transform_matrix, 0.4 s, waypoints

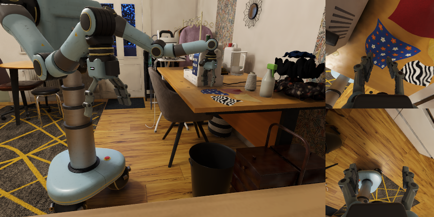R 636 -241 844, 3 0 -100, 0 -100 0, 104. L 610 520 783, 0 1 -100, 99 -17 0, 36. Camera 1071 -567 1032, -56 76 -33, 80 60 0
right matrix: 0.999 0.000 0.033 0.636 0.000 -1.000 -0.003 -0.241 0.033 0.003 -0.999 0.844; gripper: 0.104
left matrix: 0.170 0.985 -0.004 0.610 0.985 -0.170 0.005 0.520 0.004 -0.005 -1.000 0.783; gripper: 0.036

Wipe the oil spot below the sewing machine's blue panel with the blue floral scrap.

right matrix: 0.999 0.000 0.033 0.637 0.000 -1.000 -0.002 -0.241 0.033 0.002 -0.999 0.844
left matrix: 0.172 0.985 0.000 0.613 0.985 -0.172 -0.005 0.519 -0.005 0.001 -1.000 0.747
